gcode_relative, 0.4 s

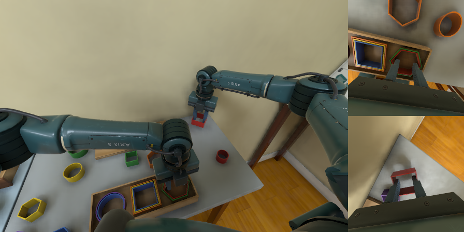R 550 -299 40, 1 1 -100, -69 -72 -2, 33. L 305 -99 52, 0 -1 -100, -1 -100 1, 34. Base. Camera 109 -27 503, 71 -24 -66, -32 -95 0

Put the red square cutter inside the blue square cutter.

T1 G91 G1 X-19.3 Y23.2 Z31.6 A0.0 B-0.1 C3.5 S37.3
T2 G91 G1 X28.9 Y34.5 Z19.1 A0.0 B0.0 C0.0 S26.0
